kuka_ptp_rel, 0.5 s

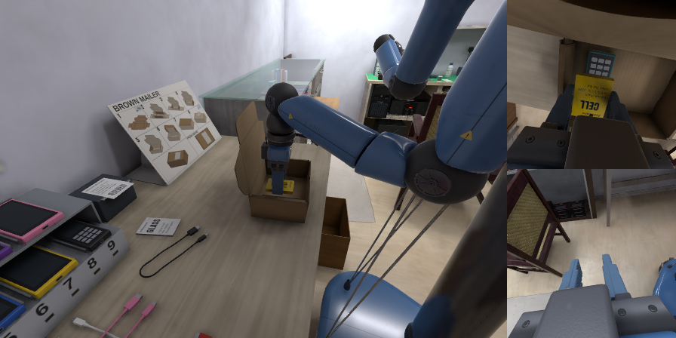R joints 77 15 99 -56 -108 73, 7 -665 1058, -78 -11 -62, -15 99 0, 34. L joints -26 2 103 0 -105 35, 411 54 905, 0 0 -100, 15 -99 0, 51. Torso joints 777. Base. Camera 266 567 1266, 34 -79 -51, -93 -37 -3

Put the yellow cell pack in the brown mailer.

R: PTP_REL {A1 0.03, A2 0.03, A3 -0.09, A4 0.03, A5 0.04, A6 0.02}
L: PTP_REL {A1 -1.00, A2 0.67, A3 -9.37, A4 0.02, A5 8.60, A6 1.33}
L: GRIP(46.2)
